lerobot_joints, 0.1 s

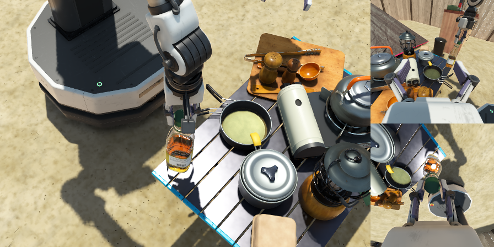R joints 122 -6 86 6 -36 -143, 613 -201 646, -1 0 -100, -59 -81 0, 35. L joints 110 22 111 106 -80 1, 570 186 691, 59 -80 -7, -80 -60 10, 96. Torso joints 421. Camera 923 -522 1395, -34 36 -87, 69 73 4
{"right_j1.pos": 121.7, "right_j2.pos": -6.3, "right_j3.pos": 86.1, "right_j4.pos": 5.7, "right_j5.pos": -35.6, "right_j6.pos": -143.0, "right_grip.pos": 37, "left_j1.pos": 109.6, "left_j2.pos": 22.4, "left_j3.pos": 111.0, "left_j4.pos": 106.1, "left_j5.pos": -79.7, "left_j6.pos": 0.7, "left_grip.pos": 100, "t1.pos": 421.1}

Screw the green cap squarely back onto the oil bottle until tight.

{"right_j1.pos": 121.1, "right_j2.pos": -6.3, "right_j3.pos": 86.0, "right_j4.pos": 5.6, "right_j5.pos": -35.0, "right_j6.pos": -142.9, "right_grip.pos": 0, "left_j1.pos": 109.6, "left_j2.pos": 22.4, "left_j3.pos": 111.0, "left_j4.pos": 106.1, "left_j5.pos": -79.7, "left_j6.pos": 0.7, "left_grip.pos": 100, "t1.pos": 421.1}
